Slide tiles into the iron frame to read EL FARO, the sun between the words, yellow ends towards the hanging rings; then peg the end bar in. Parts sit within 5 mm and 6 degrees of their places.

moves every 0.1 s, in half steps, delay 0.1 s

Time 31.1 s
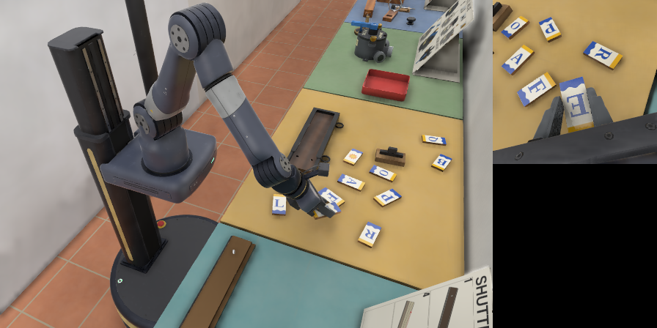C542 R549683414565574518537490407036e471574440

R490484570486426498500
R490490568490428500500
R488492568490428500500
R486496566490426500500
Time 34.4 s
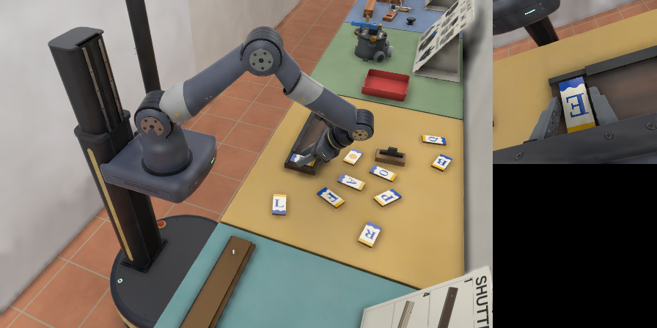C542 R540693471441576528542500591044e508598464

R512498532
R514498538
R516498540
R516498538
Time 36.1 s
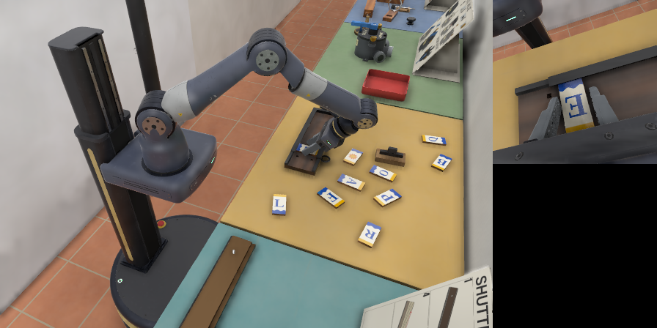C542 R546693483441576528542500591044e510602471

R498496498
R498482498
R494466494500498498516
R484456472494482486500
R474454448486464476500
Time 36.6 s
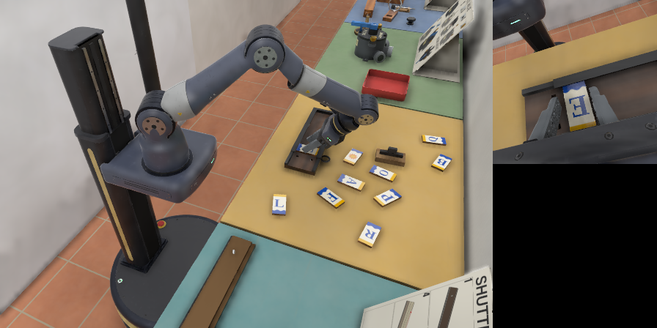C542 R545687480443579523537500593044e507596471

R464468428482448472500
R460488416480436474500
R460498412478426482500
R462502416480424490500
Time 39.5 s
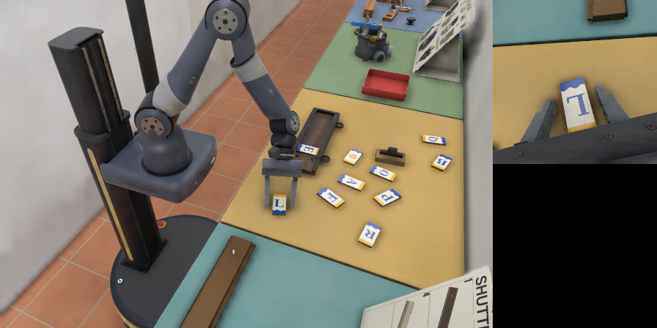C542 R519697424492576435401500512056e487577467

R498498498
hold
hold
hold
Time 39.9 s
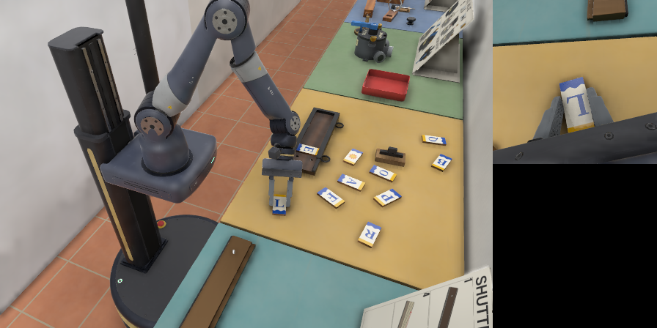C542 R519697424492576435401500513036e487576467

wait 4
R500500502
hold
hold
hold
R498484498
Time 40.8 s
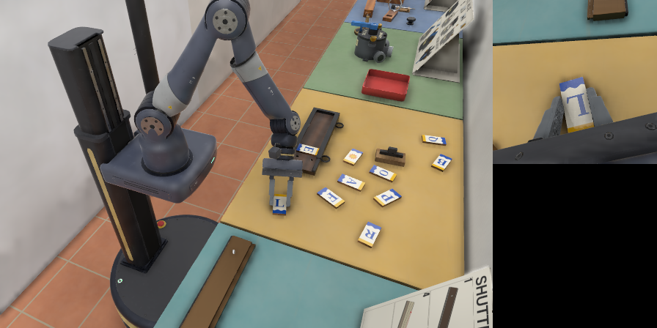C542 R520697424492576435401500513036e487577467

R500466502500504498500
R506446514500520486500
R514436528500538474500
R518448540502554470500
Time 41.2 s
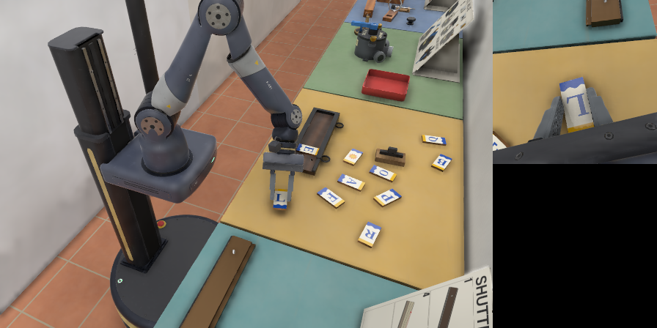C542 R521688427491576436403507522036e480572469

R522466548506568472500
R524480552510572476500
R524488554512574480500
R522494558514576486500
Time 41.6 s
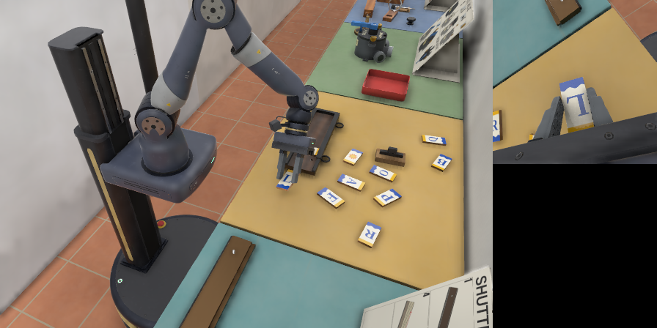C542 R526681437477582448429522567036e482573471

R522500558516576490500
R524504558516576496500
R526506562518576504500
R526510562520574510500
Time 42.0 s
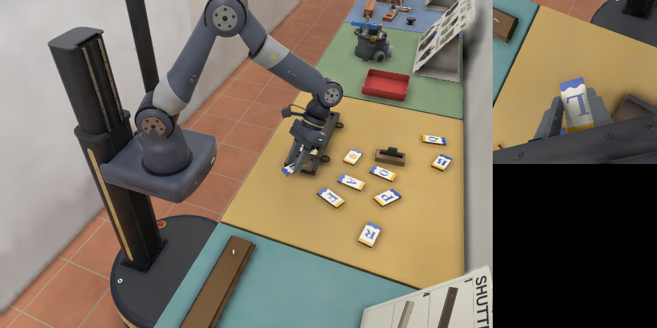C542 R532681450459588476479516596036e490579469

R524514562520572516500
R522518560520564522500
R522520554518556524500
R516520538514538520500
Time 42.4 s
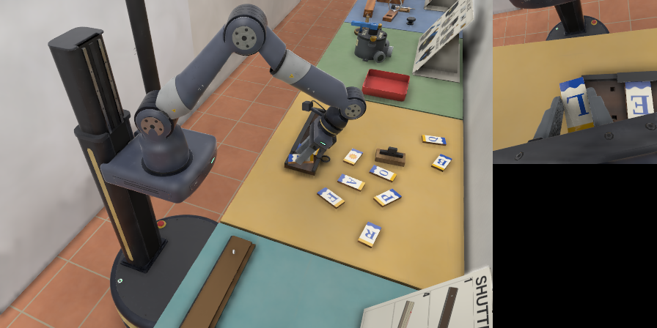C542 R537684464445582514528503596036e502590465

R506514520510522514500
R500508508504510508500
R498502502
R498498500500500500500
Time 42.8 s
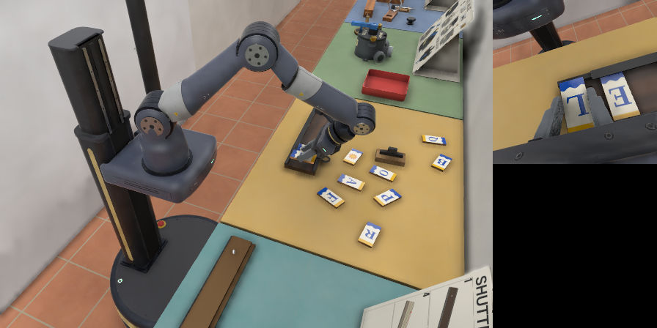C542 R539687468440576527542501591036e505595463

hold
hold
hold
R498508504
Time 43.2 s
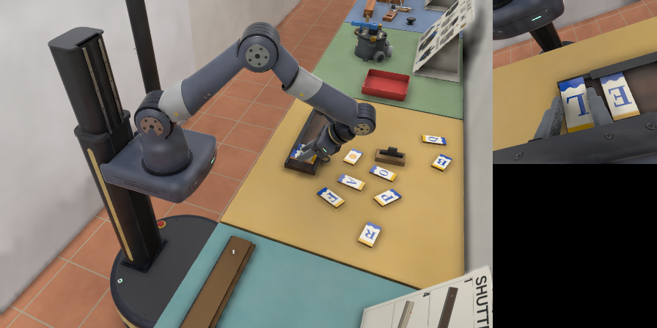C542 R540687468440576527542501591036e505595463

R500514508
R500520508
R498520504
R498516500
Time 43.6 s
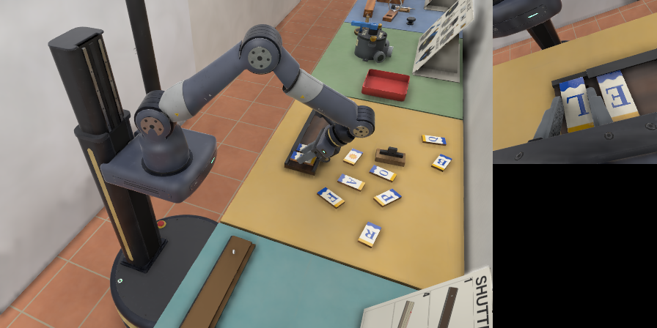C542 R540691470440575527542501591036e507597464

R498510498500500498510
R498504498500500498508
hold
hold
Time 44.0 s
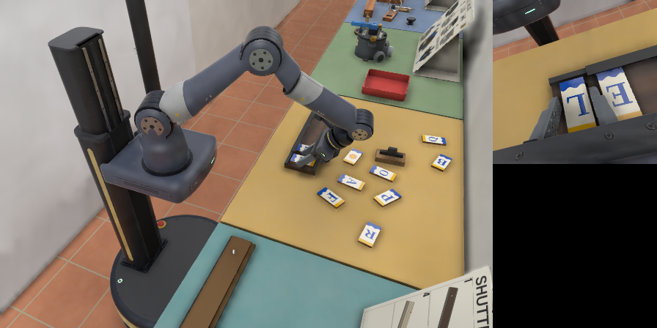C542 R540693470441576527542500591044e507598464

R498498502
R502498510
R508498520
R512500532
R516500540
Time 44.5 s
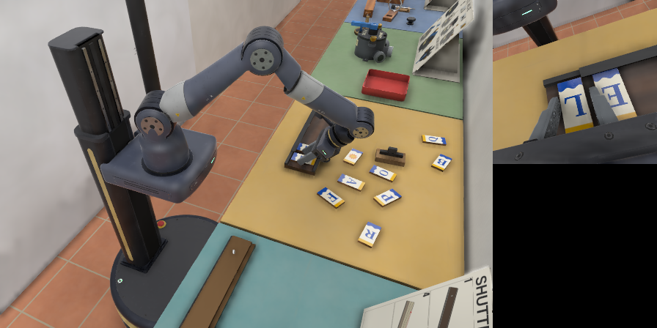C542 R542693474441576527542500591044e508599466

R516498542
R516498538
R512498530
R506498520
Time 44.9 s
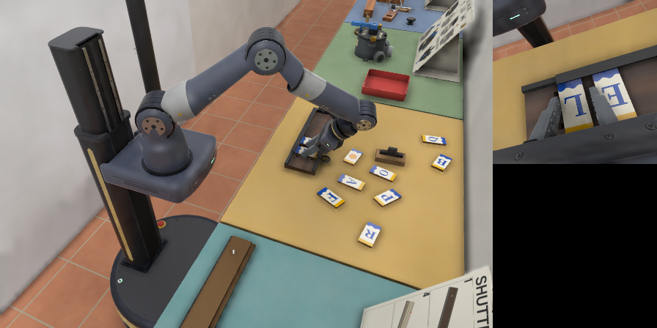C542 R546693482441576527542501591044e510601470

R502498510
hold
hold
hold
hold
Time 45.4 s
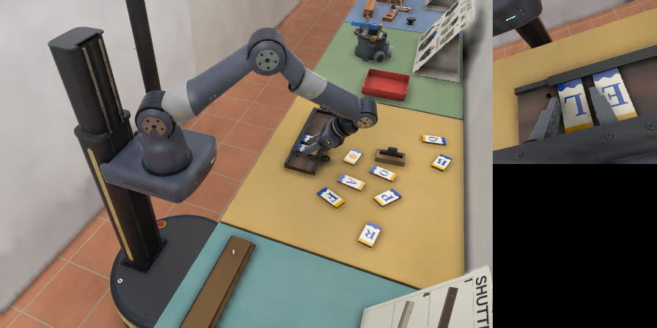C542 R546693483441576527542500591044e510602471

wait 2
R496498498
hold
R498498498
hold
R498496498
R496484498
R498468498500502500516
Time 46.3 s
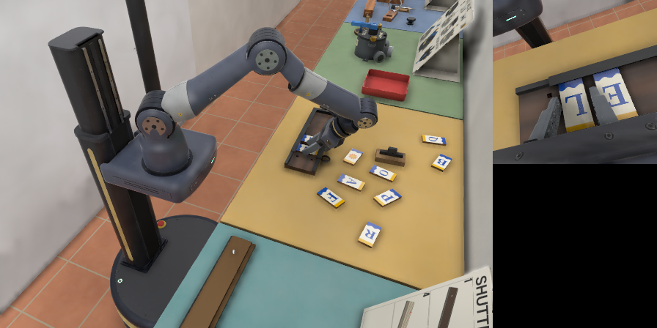C542 R546692483441576527542500591044e510601471

R510454498500516492500
R524448498500534482500
R536458496498552478500
R546476496498564480500
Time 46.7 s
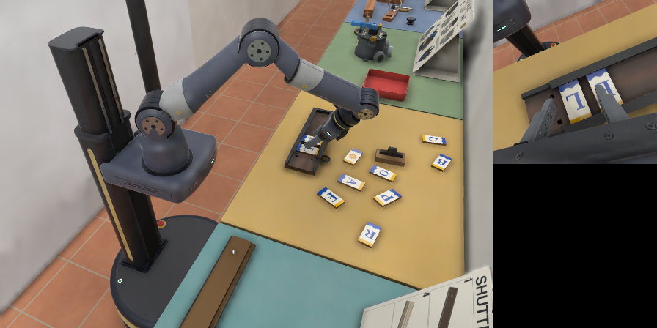C542 R551682482457582539562496578060e503592467

R550490496502570486500
R548496494504570490500
R550500494506570494500
R548504494506570496500
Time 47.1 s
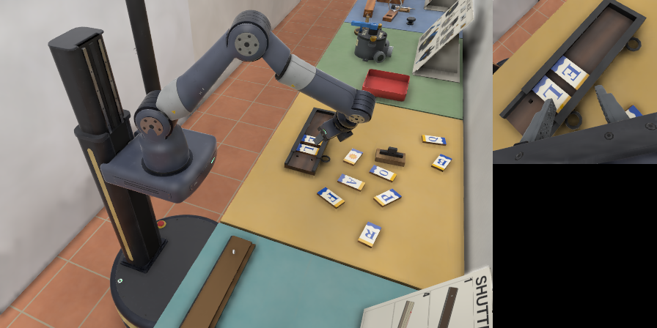C542 R563681482489583555593488536060e499587462

R548510492508572500500
R548512492510572502500
R550516490512570504500
R548518488512568506500
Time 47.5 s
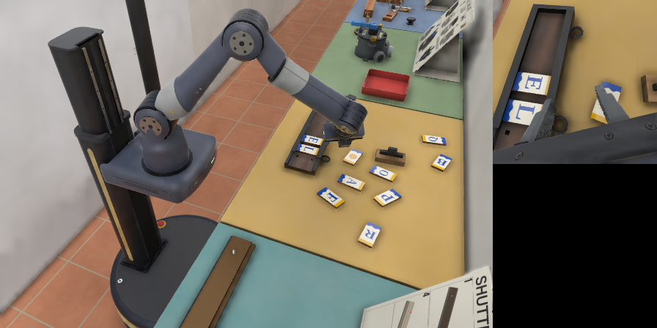C542 R574684480519579559598490482060e497586460

R544524488512564508500
R536526490512556508500
R526522494510540506500
R514514496506524504500
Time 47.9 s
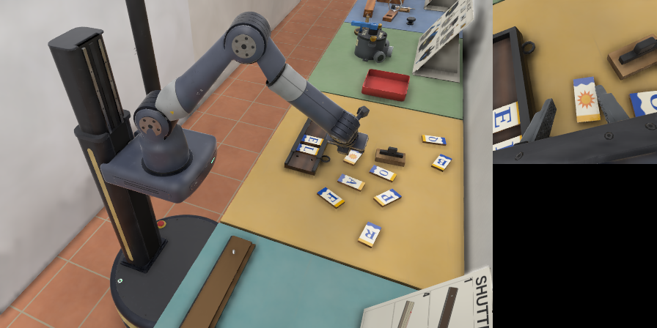C542 R582690477538576554583499444060e499588460

R504506498502510502500
hold
R498498500
hold
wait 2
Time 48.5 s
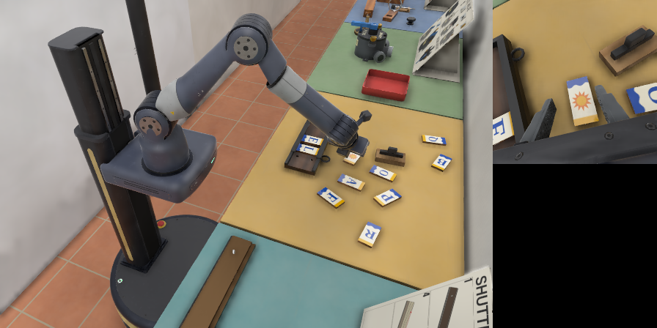C542 R583691477539575553580500440060e499589460

R506508502500502500500
R512518504500504500500
R510524504
R504520502
R500514502
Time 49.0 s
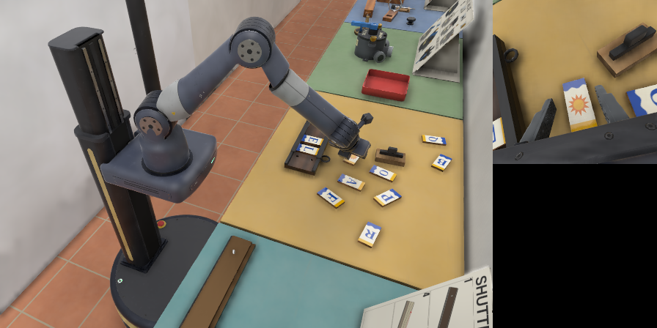C542 R585695478540576552579500439060e502592460

R498508500
hold
hold
R498498498500502500466
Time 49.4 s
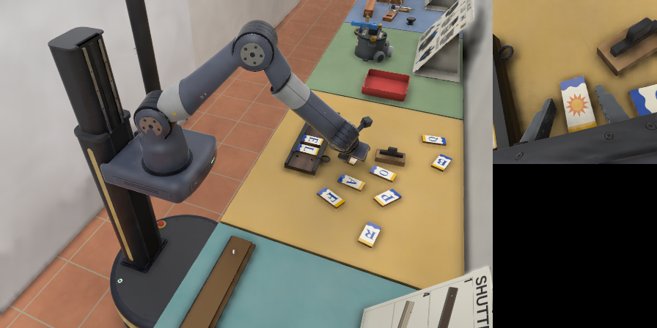C542 R585697478540576552579500439060e503593460

hold
R498498500
hold
hold
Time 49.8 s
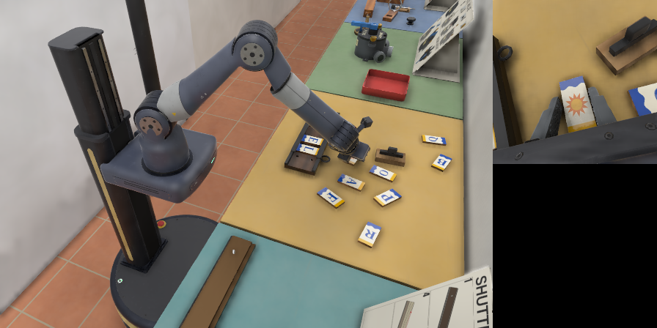C542 R585697478540576552579500438037e503593460

hold
hold
hold
R498482500
R496466500500496498500
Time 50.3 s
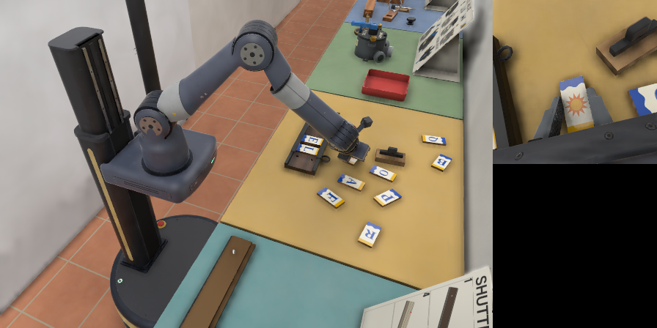C542 R585696478540576552579500438036e502592460

R482446496494482494500
R466438494488464490500
R450444492484446488500
R440464490482434490500
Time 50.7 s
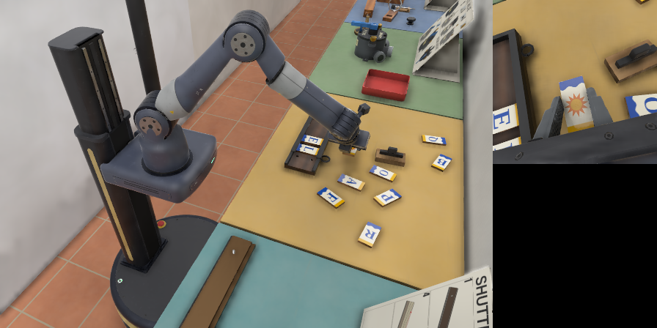C542 R579684477532577555591491460036e496585460

R438478488482430492500
R436488488484428496500
R434494486486428498500
R436498486490428502500
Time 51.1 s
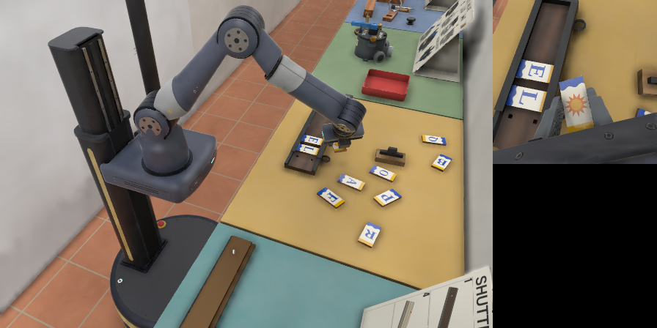C542 R566681475506584555598485513036e495584459

R434502486492426506500
R434506486494428510500
R432510484498428514500
R434514482500430518500
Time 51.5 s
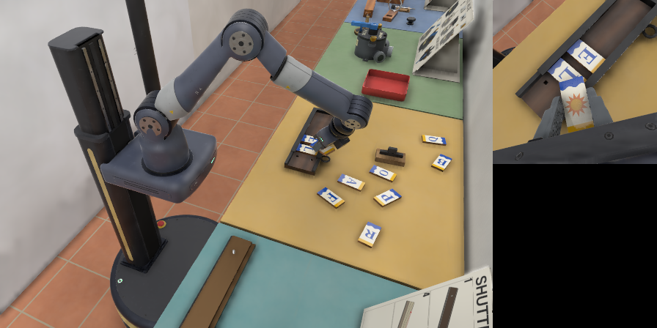C542 R552682472472585545577492563036e498587460

R438518484502436522500
R446518486504444524500
R460516490504460520500
R476512494504478512500
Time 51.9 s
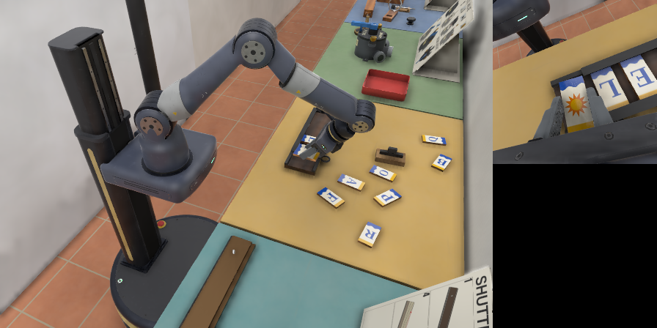C542 R541686469444577529546500589036e504594463

R486506496502490506500
hold
hold
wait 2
R502506504
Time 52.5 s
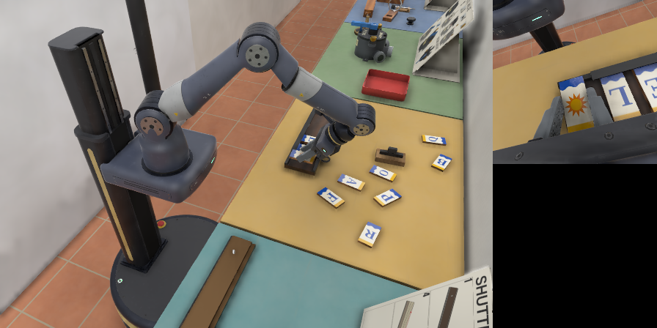C542 R539687468440575527542500591036e505595463

R504514508
R502520508
R500520504
R498516500
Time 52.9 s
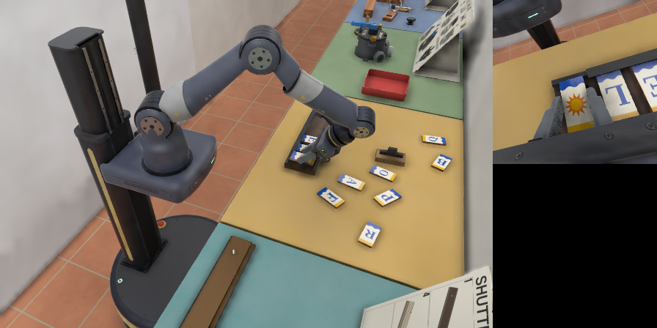C542 R540691470440575527542500591036e507598464

R498510498500502500510
R498504498500502500508
hold
hold
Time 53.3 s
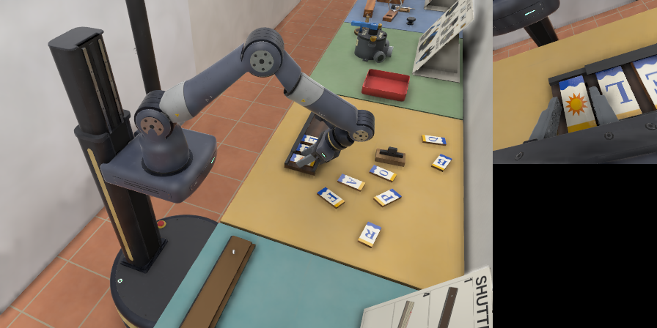C542 R540693470440575528543500590044e508599463

R498498502
R502498510
R508496520
R512498532
R516498540
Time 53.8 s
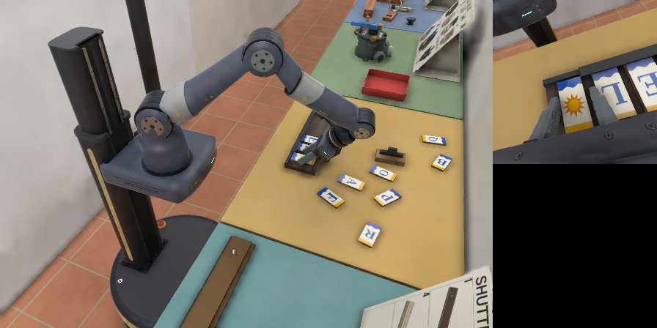C542 R542693474440575528543501590044e509599466

R518498542
R516498538
R510500530
R506498520
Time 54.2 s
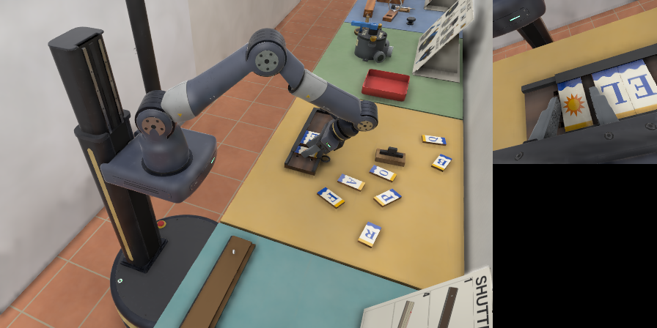C542 R546693482440575528543501590044e511602470

R502498510
hold
hold
hold
R498482498
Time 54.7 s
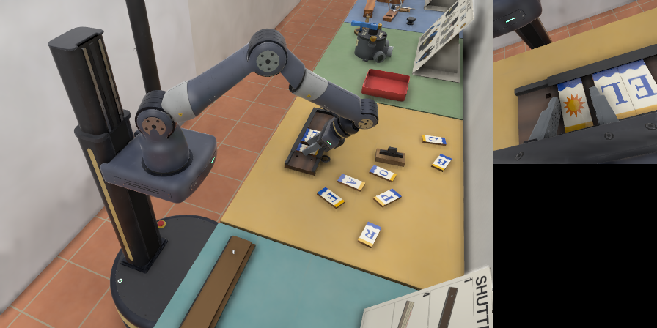C542 R546693483440575528543501590044e511602471

R498466494500496496516
R500452480494484484500
R502448466486470470500
R506458454478454464500
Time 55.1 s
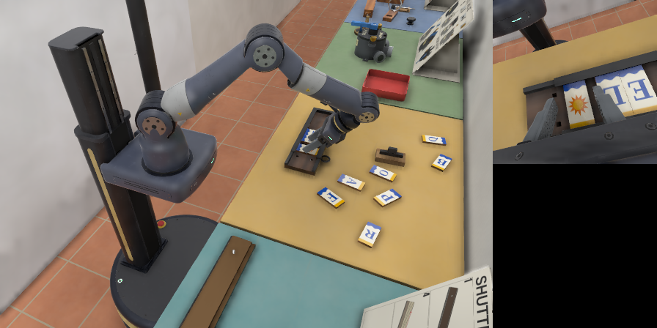C542 R547685480445581521536500593060e505593472

R508474446474442464500
R508486444474434470500
R508490442474430476500
R510496444474428482500
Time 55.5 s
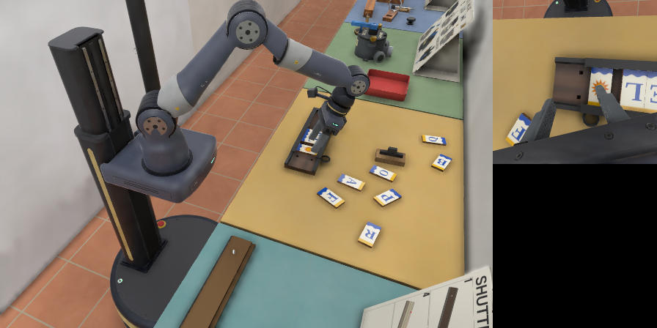C542 R549680469465593485493514599060e495583476

R510498446474426488500
R510498448474426496500
R508500450474428502500
R508502450474426506500
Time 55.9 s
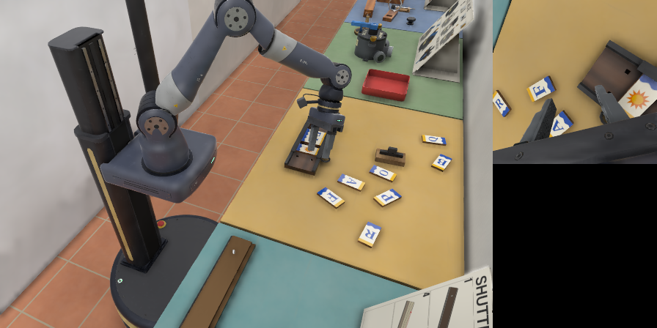C542 R551680458489588454445533577060e489578479

R510504452474426508500
R510506456476428512500
R508508456476428518500
R508510456476430520500
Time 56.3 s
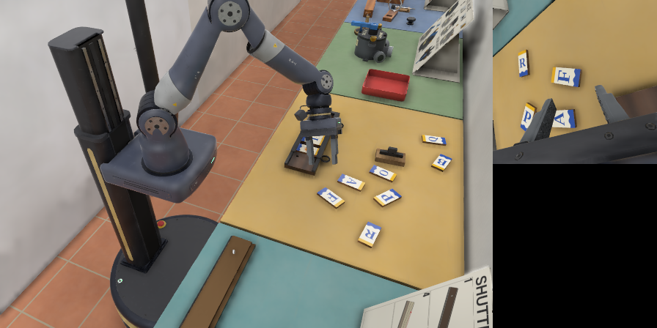C542 R554681448513578439411537529060e486576478

R508512456478430522500
R508516456478430524500
R508520458480432526500
R506524462482438526500
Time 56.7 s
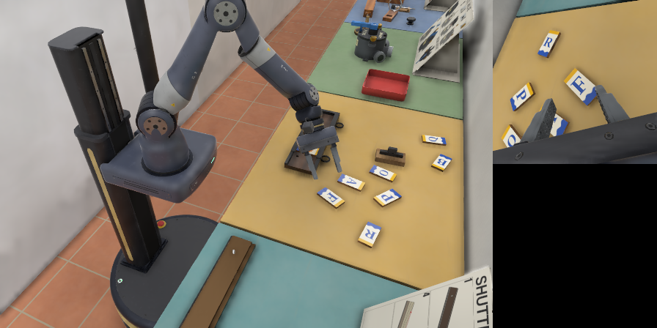C542 R556685438533572439406520473060e486575474

R504524466484446524500
R502520476488460518500
R502514484494476510500
R500506492498490504500
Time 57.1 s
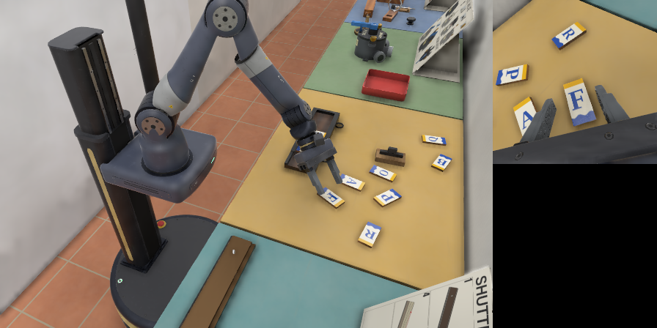C542 R557690432543572445420501439060e487576469

hold
R498498500500500500500
hold
hold
R504508496
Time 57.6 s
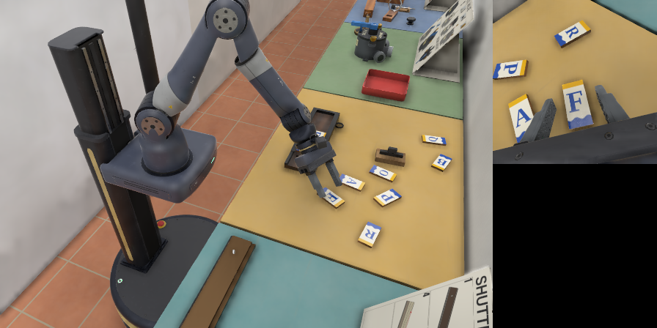C542 R557690432543572446422500437060e487576468

R510518494500502498500
R508524494
R504522496500502500500
R500516498
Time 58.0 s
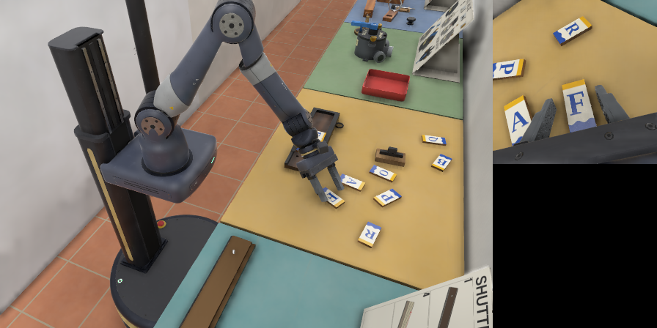C542 R559695431543572445421500438060e491580468

R498510500
hold
hold
R498498500500500500466
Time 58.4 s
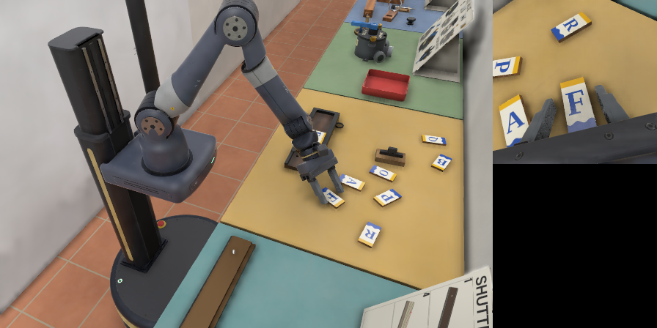C542 R559696431543572445421500439060e492581468

hold
hold
hold
hold
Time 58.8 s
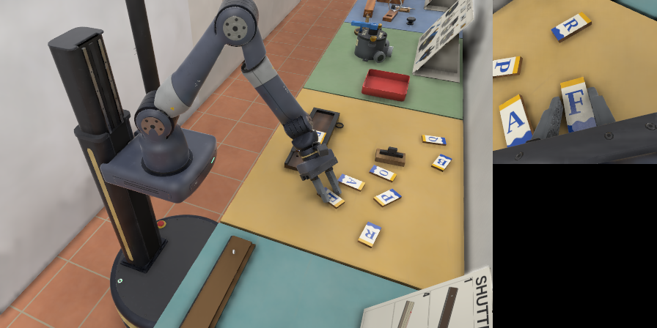C542 R559696431543572445421500439037e492581468

hold
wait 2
R498488498
R498474500
R494452508500498496500
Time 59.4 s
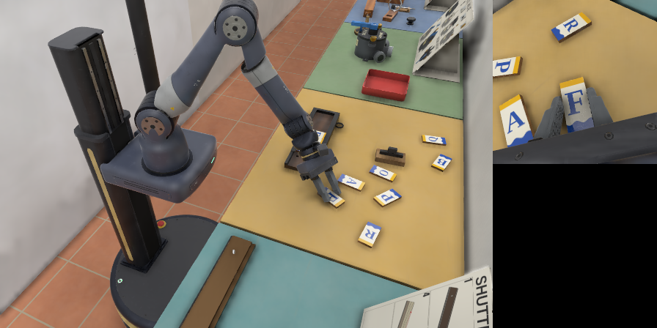C542 R559695431543572445421500439036e491579468

R490438520498492492500
R480440542498484492500
R470452562498478494500
R464468574498472496500
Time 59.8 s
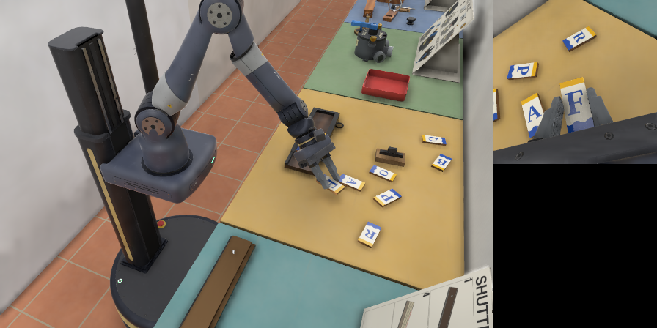C542 R556683438550569448427503432036e478571472

R464484578498470498500
R464500576500470500500
R462512576500470504500
R466522568500474506500
